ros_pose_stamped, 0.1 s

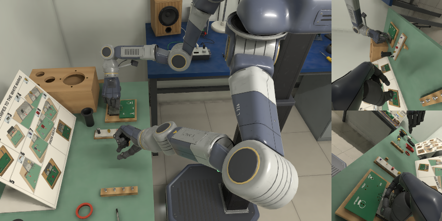R 462 -151 28, 0 4 -100, -3 100 4, 1, tips 18 34 107, 19 55 108, 6 45 63, -10 42 56, -22 42 51. L 417 194 151, 67 13 -73, -18 98 1, 4, tips 15 -33 125, 16 -60 125, 6 -44 74, -10 -40 66, -21 -39 59. Base. Camera 309 741 855, -5 -72 -69, -100 6 1
right_pose: {position: {x: 0.4625, y: -0.1515, z: 0.0283}, orientation: {x: 0.013, y: -1.000, z: -0.020, w: 0.002}}
right_gripper: {position: 0.0007}
right_thumb: {thumb_x: 0.0177, thumb_y: 0.0344, thumb_z: 0.1069}
right_index: {index_x: 0.0186, index_y: 0.0551, index_z: 0.1082}
right_middle: {middle_x: 0.0064, middle_y: 0.0451, middle_z: 0.0627}
right_ring: {ring_x: -0.0104, ring_y: 0.0422, ring_z: 0.0563}
right_little: {little_x: -0.0219, little_y: 0.0417, little_z: 0.0513}
left_pose: {position: {x: 0.4175, y: 0.1938, z: 0.1510}, orientation: {x: -0.082, y: 0.926, z: 0.039, w: 0.368}}
left_gripper: {position: 0.0045}
left_thumb: {thumb_x: 0.0146, thumb_y: -0.0326, thumb_z: 0.1248}
left_index: {index_x: 0.0156, index_y: -0.0604, index_z: 0.1255}
left_middle: {middle_x: 0.0061, middle_y: -0.0438, middle_z: 0.0742}
left_ring: {ring_x: -0.0099, ring_y: -0.0401, ring_z: 0.0659}
left_little: {little_x: -0.0214, little_y: -0.0390, little_z: 0.0594}
base: {forward: 0.0000, left: 0.0000, turn_left: 0.000}

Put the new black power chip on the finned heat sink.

right_pose: {position: {x: 0.4633, y: -0.1520, z: 0.0260}, orientation: {x: 0.013, y: -1.000, z: -0.020, w: -0.002}}
right_gripper: {position: 0.0006}
right_thumb: {thumb_x: 0.0185, thumb_y: 0.0416, thumb_z: 0.1035}
right_index: {index_x: 0.0201, index_y: 0.0487, index_z: 0.1048}
right_ring: {ring_x: -0.0101, ring_y: 0.0421, ring_z: 0.0564}
right_little: {little_x: -0.0212, little_y: 0.0408, little_z: 0.0519}
left_gripper: {position: 0.0043}
left_thumb: {thumb_x: 0.0146, thumb_y: -0.0321, thumb_z: 0.1242}
left_index: {index_x: 0.0151, index_y: -0.0607, index_z: 0.1257}
left_middle: {middle_x: 0.0061, middle_y: -0.0436, middle_z: 0.0734}
left_ring: {ring_x: -0.0100, ring_y: -0.0402, ring_z: 0.0657}
left_little: {little_x: -0.0210, little_y: -0.0389, little_z: 0.0588}
